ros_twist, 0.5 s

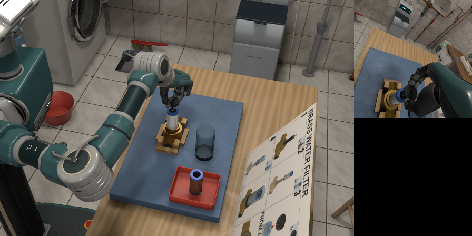R 490 93 192, 0 0 -100, 51 86 0, 29, tips 15 23 124, 24 68 125, 6 68 125, -10 42 56, -22 42 51. Camera 628 -850 1061, -9 70 -70, 99 15 1

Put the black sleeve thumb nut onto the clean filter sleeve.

twist: {linear: {x: 0.000, y: 0.000, z: -0.006}, angular: {x: 0.00, y: 0.00, z: 0.00}}
gripper: {position: 0.014}
thumb: {thumb_x: 0.000, thumb_y: 0.003, thumb_z: -0.001}
index: {index_x: 0.000, index_y: -0.002, index_z: -0.001}
middle: {middle_x: 0.000, middle_y: 0.000, middle_z: 0.000}
ring: {ring_x: 0.000, ring_y: 0.000, ring_z: 0.000}
little: {little_x: 0.000, little_y: 0.000, little_z: 0.000}
